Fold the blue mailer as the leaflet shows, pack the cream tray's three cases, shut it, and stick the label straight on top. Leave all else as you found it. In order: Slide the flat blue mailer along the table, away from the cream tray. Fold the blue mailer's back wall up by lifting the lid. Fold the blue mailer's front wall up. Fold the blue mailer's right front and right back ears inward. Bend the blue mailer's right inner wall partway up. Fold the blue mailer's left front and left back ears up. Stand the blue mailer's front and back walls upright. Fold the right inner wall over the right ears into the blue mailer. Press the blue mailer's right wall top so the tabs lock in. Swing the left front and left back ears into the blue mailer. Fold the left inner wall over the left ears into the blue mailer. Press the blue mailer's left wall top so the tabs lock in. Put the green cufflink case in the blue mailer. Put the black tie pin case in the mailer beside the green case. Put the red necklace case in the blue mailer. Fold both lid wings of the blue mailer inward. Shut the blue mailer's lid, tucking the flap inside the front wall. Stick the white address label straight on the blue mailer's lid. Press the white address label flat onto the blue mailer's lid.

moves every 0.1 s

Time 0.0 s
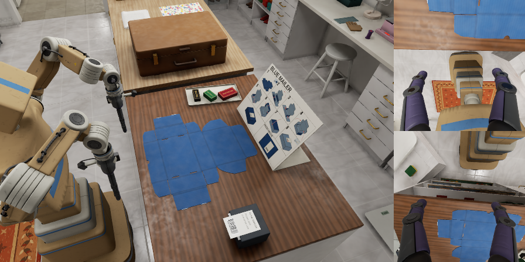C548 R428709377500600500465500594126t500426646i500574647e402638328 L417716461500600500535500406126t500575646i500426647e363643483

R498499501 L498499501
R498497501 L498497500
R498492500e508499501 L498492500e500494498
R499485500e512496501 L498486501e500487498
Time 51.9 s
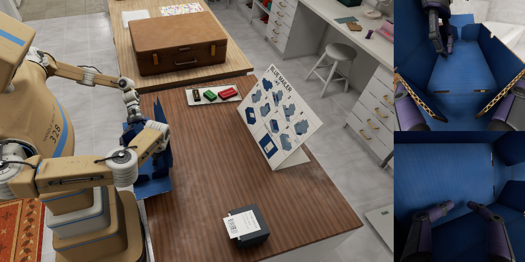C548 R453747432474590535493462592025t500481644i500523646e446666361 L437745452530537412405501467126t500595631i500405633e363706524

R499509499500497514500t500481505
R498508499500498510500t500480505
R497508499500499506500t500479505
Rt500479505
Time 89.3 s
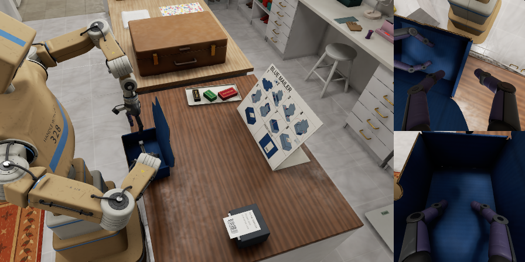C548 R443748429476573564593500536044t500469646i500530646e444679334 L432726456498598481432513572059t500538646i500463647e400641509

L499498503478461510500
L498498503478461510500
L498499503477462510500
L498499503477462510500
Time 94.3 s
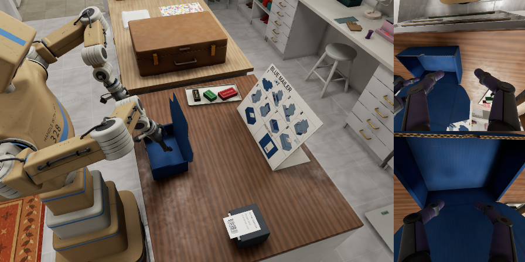C548 R468722432536589528467483593061t500461646i500539646e444638365 L430714465538592491476519595060t500538646i500461647e392632519

R476481453499500504500e504482456
R477486447500500504500e502485451
R477488444500500505500
R477488444500499505500
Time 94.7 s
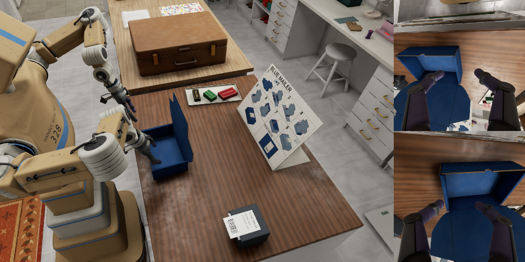C548 R459717410531591529468481593061t500461646i500539646e444631345 L430714465538592491476519595060t500538646i500461647e392633520

R478489448500499504500
R480491454499500504500
R486494468499500503500
R491496482499500502500
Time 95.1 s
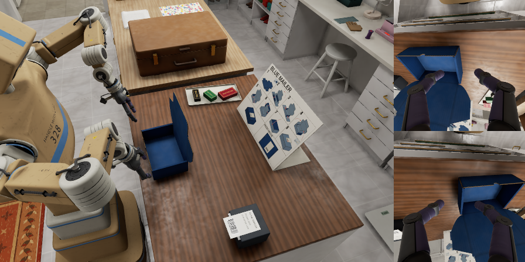C548 R453714395528592529468480593061t500461646i500539646e441629326 L430714465538592491476519595060t500538646i500461647e392633520

R495498492
R497498498
hold
hold
hold
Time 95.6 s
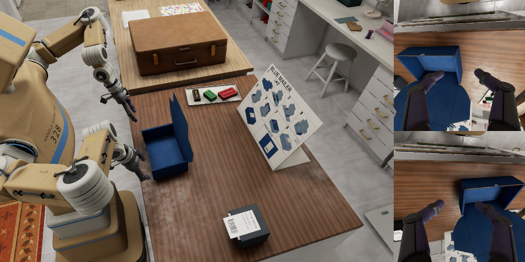C548 R452714393527592529468480593061t500461646i500539646e440629324 L430714465538592491475519595060t500538646i500461647e392633520

hold
hold
L498499500
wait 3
B500501498
B499502494
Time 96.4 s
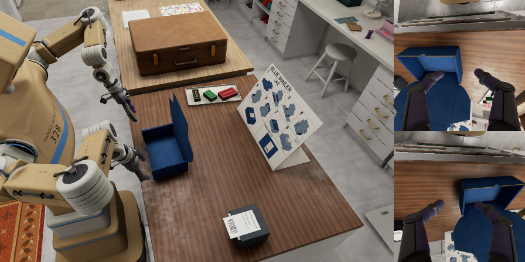C548 R452714393527592528469480593061t500461646i500539646e440629324 L430714465538592491476519595060t500538646i500461647e392633520

L498499501 B497504487
B495507479
B494510471
B493513464
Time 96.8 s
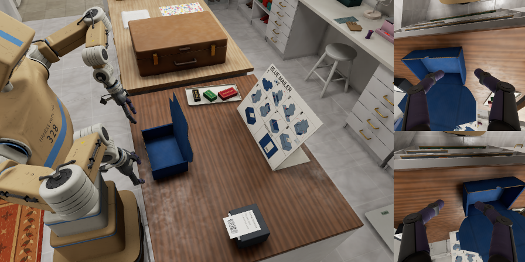C548 R447714388529592527475480595061t500461646i500539646e432629321 L431714462537592488482519597060t500538646i500461647e396633519

B491515457
B490517451
B489519445
B488521440
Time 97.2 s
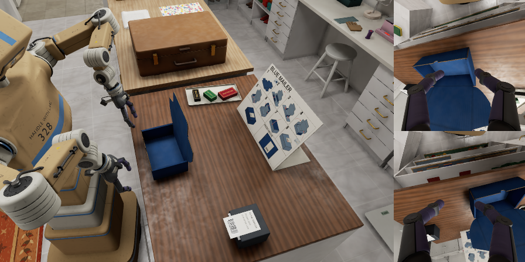C548 R437714380532592522490480597061t500461646i500539646e413629316 L432714455535592483497519598060t500538646i500461647e405633517

B487523433
B486524430
B485526425
B485528422
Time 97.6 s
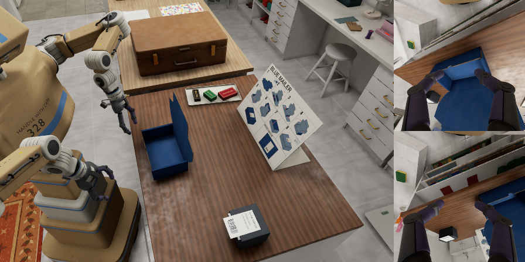C548 R420714371536592515510480597061t500461646i500539646e384629313 L431714446531592476518519597060t500538646i500461647e417633512

B485529420
B484529416
B484530415
B483531413
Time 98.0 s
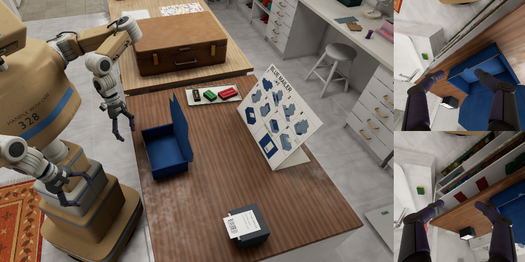C548 R399714365539592506534480592061t500461646i500539646e350629318 L427714435524592469541519589060t500538646i500461647e431633503

B483530414
B484530413
B484530415
B484530416
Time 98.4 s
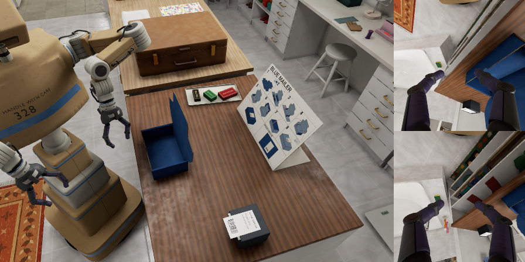C548 R376714365539592496556480580061t500461646i500539646e317629332 L421714426515592464562519576060t500538646i500461647e441633491

B485528420
B485528422
B485527424
B486524431
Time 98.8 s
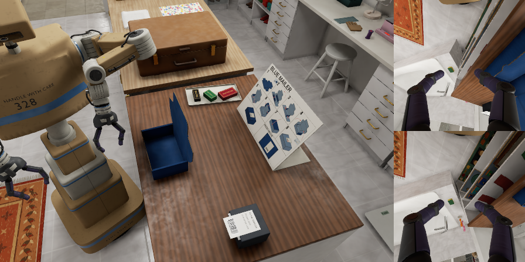C548 R358714370537592488571480568061t500461646i500539646e291629351 L415714420508592462576519562060t500538646i500461647e448633477

B487523434
B488521440
B489520444
B491517452
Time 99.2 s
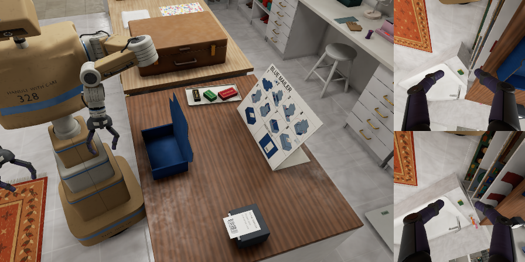C548 R344713376534592481582480554061t500461646i500539646e274629370 L408714415501592461586519547060t500538646i500461647e452633466

R500499501 B492515457
B493512464
B494510471
B495507479
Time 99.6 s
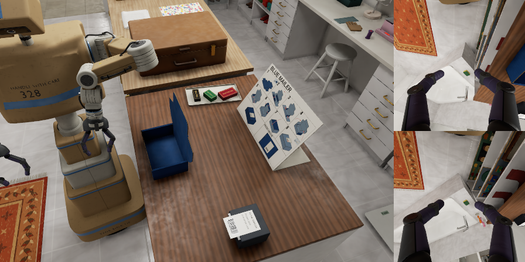C548 R335714382532592477588480544061t500461646i500539646e265629383 L404714413496592461591519537060t500538646i500461647e453633459

B497505486
B499502493
hold
hold
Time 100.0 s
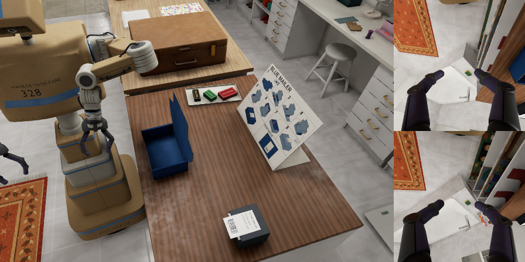C548 R333714382531592477589480542061t500461646i500539646e263629386 L403714412495592461592519535060t500538646i500461647e453633457

hold
hold
L516490509508494514500t500504500i500497500
L531480517515489529500t500516500i500485500
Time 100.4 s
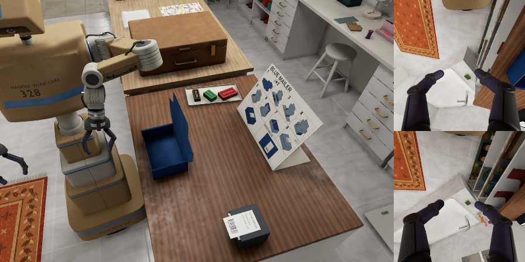C548 R333714382532592477589480542061t500461646i500539646e264629386 L406711415486594468586528542064t500540646i500460647e457634461

L540469523514489539500t500516500i500485500
L540462528508492541500
L540457535502492541500i500495499
L539458543498492538500
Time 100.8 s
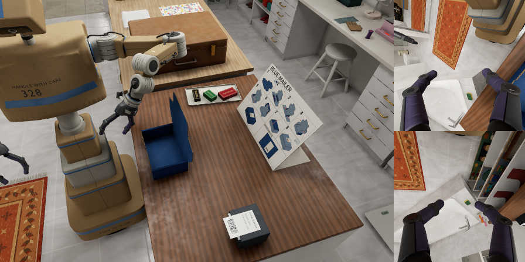C548 R334714383531592477589480542061t500461646i500539646e263629386 L422696427440575471553564555092t500555646i500447647e477644496

L540464553497491533500
L538473560498490527500
L536483566502488522500
L535493569506487518500
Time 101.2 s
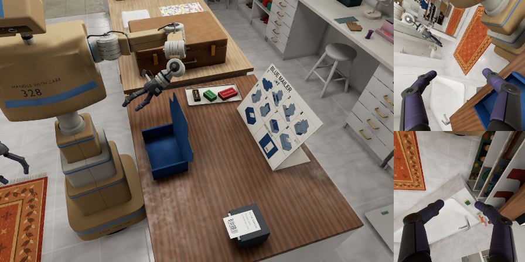C548 R334713383531592477589480542061t500461646i500539646e263629386 L438686453423549459517578561092t500555646i500446647e475654534

L536501569511486514500
L536506565515485511500
L533508554515487507500e488483520
L530509541513489503500e493473508
